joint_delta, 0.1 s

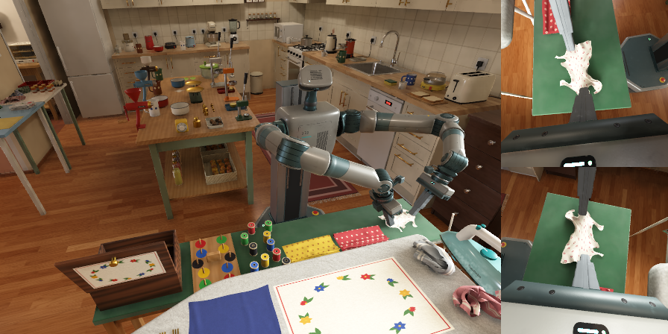R joints 109 11 -115 94 -63 44 -19, 597 120 817, 1 43 -90, 100 -2 1, 0. L joints 97 58 -98 105 112 -69 -48, 578 253 817, -1 -44 -90, -100 1 0, 0. Torso joints 525. Base. Camera 1226 -654 1633, -81 23 -54, 29 96 -3

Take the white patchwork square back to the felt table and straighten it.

R502513497512498502498501 L499500499497498499498500 B500500500
